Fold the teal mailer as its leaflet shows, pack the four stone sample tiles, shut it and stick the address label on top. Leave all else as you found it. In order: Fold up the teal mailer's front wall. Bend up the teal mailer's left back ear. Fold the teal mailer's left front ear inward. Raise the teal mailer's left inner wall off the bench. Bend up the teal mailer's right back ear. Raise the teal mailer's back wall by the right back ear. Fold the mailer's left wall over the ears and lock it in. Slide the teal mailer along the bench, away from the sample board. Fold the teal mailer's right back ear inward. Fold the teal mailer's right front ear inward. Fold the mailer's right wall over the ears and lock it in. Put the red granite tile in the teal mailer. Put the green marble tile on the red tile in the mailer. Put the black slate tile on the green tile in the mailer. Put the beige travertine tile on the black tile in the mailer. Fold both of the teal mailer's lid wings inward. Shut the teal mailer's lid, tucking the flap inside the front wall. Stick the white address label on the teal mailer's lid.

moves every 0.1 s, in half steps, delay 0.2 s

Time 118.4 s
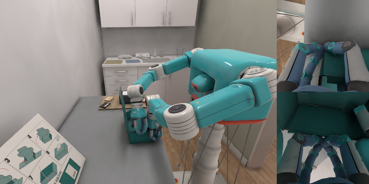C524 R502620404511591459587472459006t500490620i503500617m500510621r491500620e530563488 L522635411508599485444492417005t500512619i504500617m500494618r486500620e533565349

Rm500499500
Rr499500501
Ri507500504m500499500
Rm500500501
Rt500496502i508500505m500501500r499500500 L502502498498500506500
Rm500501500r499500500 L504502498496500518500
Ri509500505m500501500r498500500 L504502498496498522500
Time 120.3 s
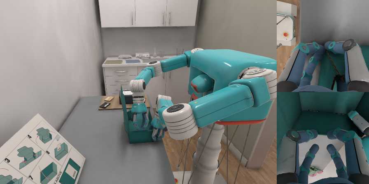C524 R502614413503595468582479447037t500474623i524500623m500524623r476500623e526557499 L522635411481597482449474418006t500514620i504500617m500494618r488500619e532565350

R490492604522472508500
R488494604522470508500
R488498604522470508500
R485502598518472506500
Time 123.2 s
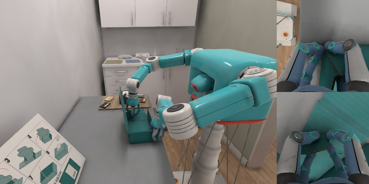C524 R491630465498600500599502490020t500483623i518500623m500517623r483500623e528557525 L522635411481596481449474418006t500514620i504500617m500494618r488500619e533565350

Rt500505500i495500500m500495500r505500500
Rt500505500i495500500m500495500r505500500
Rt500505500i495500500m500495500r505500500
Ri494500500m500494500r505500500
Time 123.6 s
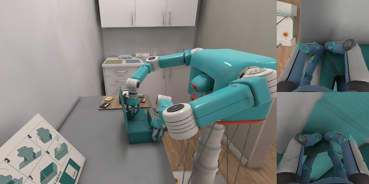C524 R490630465498600500599502490009t500489623i512500623m500511623r488500623e528557525 L522635411481596481449474418006t500514620i504500617m500494618r488500619e533565350

Rt500500499i494500500m500499500
Rt500508495i489500494m500488493r511500494
Rt500518488i477500483m500476482r523500483
Rt500525482i468500471m500467471r533500471
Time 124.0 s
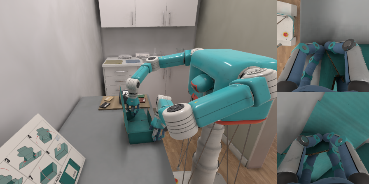C524 R491630465498600500599502490006t500490623i509500624m500509624r491500624e528557525 L522635411481596481449474418006t500514620i504500617m500494618r488500619e533565350

R500500500i468500471m500467471
R502506500i469500472
R504510500
R506514500
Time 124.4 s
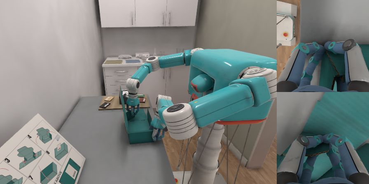C524 R490631465498600499599502490002t500493622i507500623m500508623r492500623e528558525 L522635411481596481449474418006t500514620i504500617m500494618r488500619e533565350

R504518500
R504522500
R504522502
R502520502
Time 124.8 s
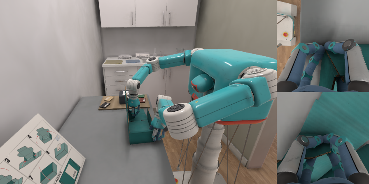C524 R491632465498600499599502490001t500493622i507500622m500508623r493500622e528559525 L523635411481596481449474418006t500513620i504500617m500494618r487500619e533565350

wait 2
R502518502t500514491i479500485m500478485r521500485
R502514502t500503499i496500498m500496498r504500498
R502512502t500499500i501500500m500501500r499500500
R504506502
R512484506t500499500i501500500m500501500r499500500
R520458510t500498500i502500500m500502500r498500500
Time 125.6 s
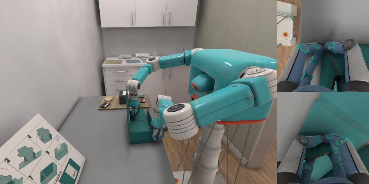C524 R491632465497600499599503490004t500492622i509500623m500509623r491500623e528559526 L523635411481596481449474418006t500513620i504500617m500494618r488500619e533565350

R522440510t500489500i511500500m500511500r489500500e500460526
R520438506500502500500t500481499i520500499m500520499r480500499
R518448500500508500500t500482499r484500500
R516458492500516500500t500491500i510500500m500510500r490500500
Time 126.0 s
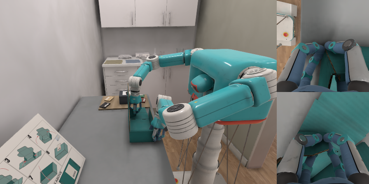C524 R495624467498600499599502490016t500485623i514500623m500514623r486500623e528552530 L523636411481596481449474418006t500514620i504500617m500494618r488500619e533565350

R512470478500524498500t500499501i503500501m500503501r497500501
R508482468500530498500m500499501
R507490462500536500500
R505492460498538500500m500499500
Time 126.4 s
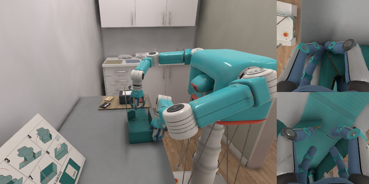C524 R498616464498600500597502476042t500472623i527500623m500528623r473500623e528549529 L523636411481596481449474418006t500514620i504500617m500494618r488500619e533565350

R505494458498538500500
R505494458500538500500
R507494456500538500500
R507494454498540500500
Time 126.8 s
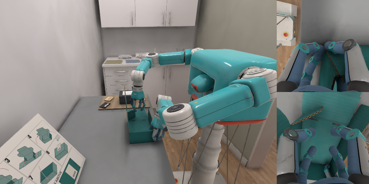C524 R499615456498600500586501450040t500473623i527500623m500527623r473500623e526550521 L523635411481596481449474418006t500514620i504500617m500494618r488500619e533565350

R507496450498540500500
R505496444498538500500
R505498436500536500500
R507500430500536500500
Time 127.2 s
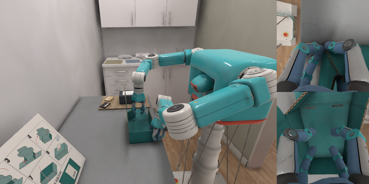C524 R500614445498600500568501427040t500473623i527500623m500527623r473500623e525551511 L523635411481596481449474418006t500514620i504500617m500494618r488500619e533565350

R507502424498538500500e505502428
R507504420498538500500e509500420
R507504418500536500500
R507504418500536500500
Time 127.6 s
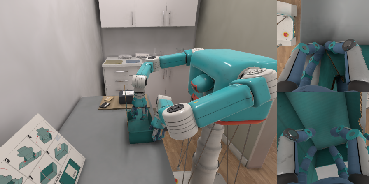C524 R501615430498600500545500411040t500473623i527500623m500527623r473500623e526552495 L523635411481596481449474418006t500514620i504500617m500494618r488500619e533565350

R507502418498536502500
R507504422498534502500
R505502452498520500500
R502498484
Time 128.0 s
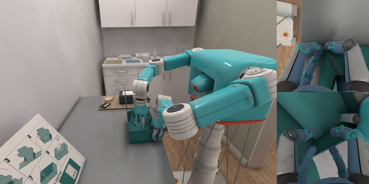C524 R502616412498600500519500402040t500473623i527500623m500527623r473500623e532553475 L523635411481596481449474418006t500514620i504500617m500494618r488500619e532565350

hold
R500498502500500502500
hold
hold
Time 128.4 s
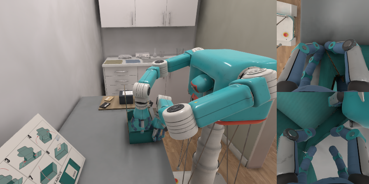C524 R502617408498600499513500401040t500473623i527500623m500527623r473500623e533553473 L523635411481596481449474418006t500514620i504500617m500494618r488500619e533565350

R502500502496502498500
R502504504494504498500
R502508504494506500500
R500508502496504500500
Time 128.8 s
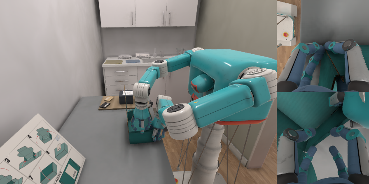C524 R502617408498600498512498401040t500473623i527500623m500527623r473500623e533554475 L523636411481596481449474418006t500514620i504500617m500494618r488500619e533565350

R500510502
R500516500
R498520500
R500526502
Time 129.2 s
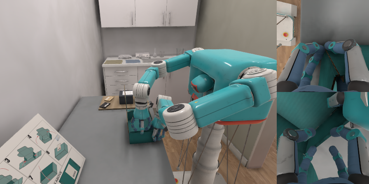C524 R503618408499600495510495401040t500473623i527500622m500527623r473500623e532555476 L523636411481596481449474418006t500514620i504500617m500494618r488500619e533565350

R500530502
R498536502i499500503
R498542502r501500501
R500546502
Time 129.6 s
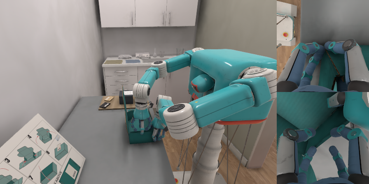C524 R503619408499600495510495401040t500473623i527500621m500527623r473500622e532555476 L523636411481596481449474418006t500514620i504500617m500494618r487500619e533565350

Ri499500504r501500502 L498500500
R496500498500500500500t500499500i500500505m500501500r500500503 L496500498
hold
R496506498i502500503r500500501
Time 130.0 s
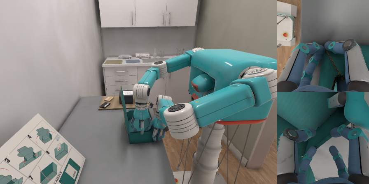C524 R503619408499600495510495401040t500473623i527500621m500527623r472500622e532556477 L523636411481596481449474418006t500514620i504500617m500494618r488500619e533565350

Rt500499500r500500499
hold
Rt500501500i501500501m500499500r501500499
R500512500
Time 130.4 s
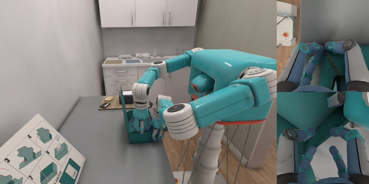C524 R502618408500600494510494401042t500472623i526500624m500528623r473500623e532555476 L522636411481596481449474418006t500514620i504500617m500494618r488500619e533565350

R500514502
R498518504i502500501
R496520504 Lt500485490i483500486m500519485r522500485
R496522504i503500502 Lt500493496i492500494m500509494r511500494
L496500498t500501500i501500500m500500501r499500500
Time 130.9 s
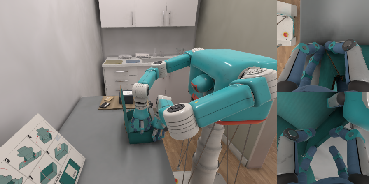C524 R502619408500600494510494401040t500473623i526500622m500527623r473500623e532556477 L522636411481596481449474418006t500514620i504500617m500494618r488500619e533565350

Lt500502500i502500500m500498500r498500500
Ri503500503 L494498500t500503500i503500500m500498500r497500500
L494498500t500504500i503500500m500497499r496500500
Rr499500501 L494496500t500508502i512500503m500489502r491500502
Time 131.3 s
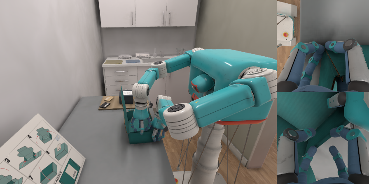C524 R502619408500600494510494401040t500473623i526500622m500527623r474500623e532556477 L522636410481596481449474418011t500516620i506500618m500491619r486500620e533565350

Ri503500504 Lt500509502i515500504m500485503r490500502
Lt500506503i514500504m500484504r492500503
Li510500503m500491503
Ri504500504r499500501 Lt500501501i506500502
